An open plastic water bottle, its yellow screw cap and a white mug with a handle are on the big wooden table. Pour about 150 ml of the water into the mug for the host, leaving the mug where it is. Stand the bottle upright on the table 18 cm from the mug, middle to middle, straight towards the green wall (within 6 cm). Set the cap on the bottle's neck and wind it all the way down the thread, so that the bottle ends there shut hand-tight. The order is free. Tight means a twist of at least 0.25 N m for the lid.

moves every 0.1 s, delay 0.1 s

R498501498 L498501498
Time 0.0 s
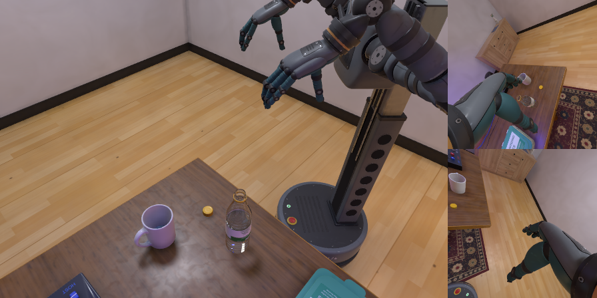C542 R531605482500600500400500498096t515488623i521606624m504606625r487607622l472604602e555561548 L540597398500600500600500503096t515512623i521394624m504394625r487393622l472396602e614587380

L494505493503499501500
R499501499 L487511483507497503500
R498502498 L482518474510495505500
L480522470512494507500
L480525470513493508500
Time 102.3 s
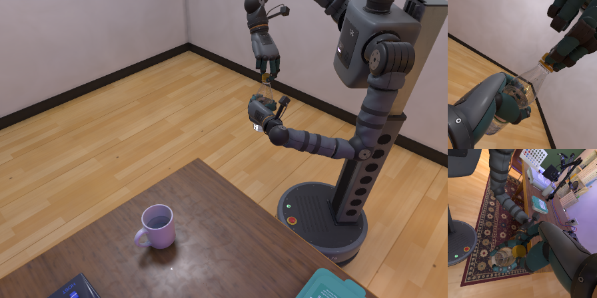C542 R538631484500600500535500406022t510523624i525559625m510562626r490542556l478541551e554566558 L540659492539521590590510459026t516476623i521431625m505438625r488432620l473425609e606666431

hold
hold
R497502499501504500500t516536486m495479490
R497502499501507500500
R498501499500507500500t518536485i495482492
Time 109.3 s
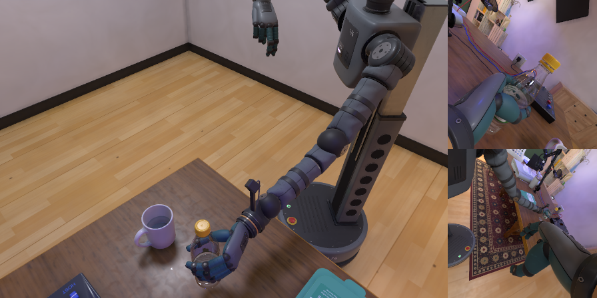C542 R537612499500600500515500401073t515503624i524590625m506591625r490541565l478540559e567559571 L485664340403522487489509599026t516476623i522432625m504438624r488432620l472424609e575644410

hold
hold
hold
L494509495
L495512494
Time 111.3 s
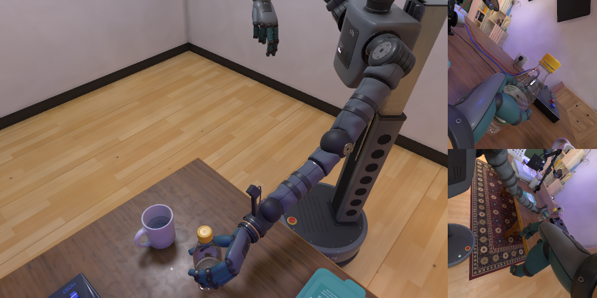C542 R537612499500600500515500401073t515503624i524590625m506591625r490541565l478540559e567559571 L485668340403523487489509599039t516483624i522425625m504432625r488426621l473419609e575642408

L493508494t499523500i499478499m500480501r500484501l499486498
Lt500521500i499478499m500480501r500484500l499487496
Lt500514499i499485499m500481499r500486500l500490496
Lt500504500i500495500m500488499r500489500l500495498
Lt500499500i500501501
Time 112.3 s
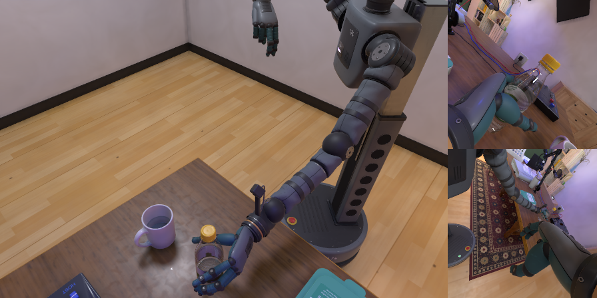C542 R537612499501600500515500401073t515503624i524590625m506591625r490541565l478540559e567559571 L488667341403522488490509599096t515511623i521397625m504394625r487394622l472398604e578646410

L530497499
L531493501i500498499
L531492501500500500500
L528490501
L522489501
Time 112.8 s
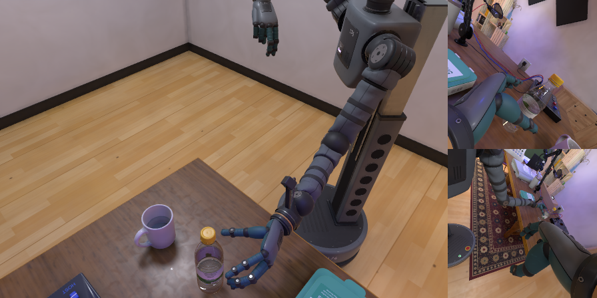C542 R537612499501600500515500401073t515503624i524590625m506591625r490541565l478540559e567559571 L508661343403521488489510599096t515513623i521398625m504394625r487393622l472399604e584659427

L518490501
L511493501
L503498500
L499502498
hold
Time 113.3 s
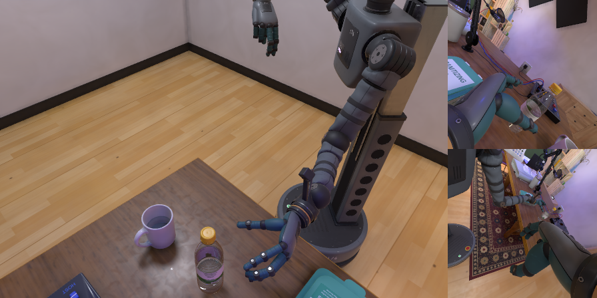C542 R537612499501600500515500401073t515503624i524590625m506591625r490541565l478540559e567559571 L514657344403521488489510599096t515513623i521398626m504394625r487393622l472399604e585660431

hold
hold
hold
hold
hold
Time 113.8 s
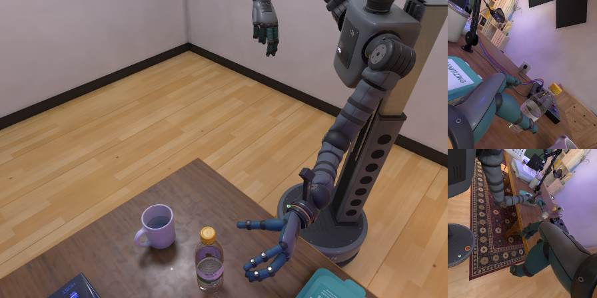C542 R537612499501600500515500401073t515503624i524590625m506591625r490541565l478540559e567559571 L514657344403521488490510599096t515513623i521398626m504394625r487393622l472399604e585660430

hold
hold
hold
hold
hold
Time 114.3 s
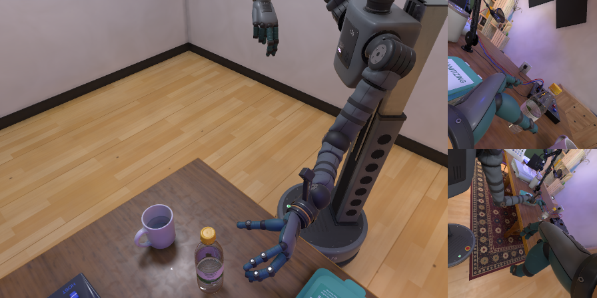C542 R537612499500600500515500401073t515503624i524590625m506591625r490541565l478540559e567559571 L514657344403521488489510599096t515513623i521398626m504394625r487393622l472399604e585660430

hold
hold
hold
hold
hold
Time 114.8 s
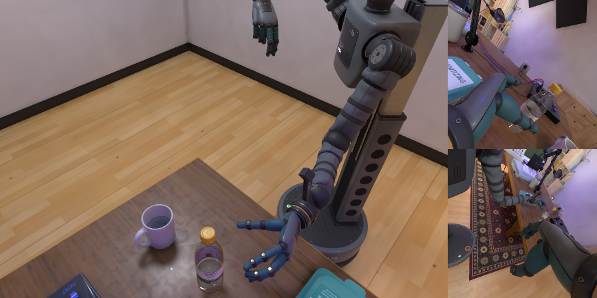C542 R537612499500600500515500401073t515503624i524590625m506591625r490541565l478540559e567559571 L514657344403521488489510599096t515513623i521398626m504394625r487393622l472399604e585660430

done
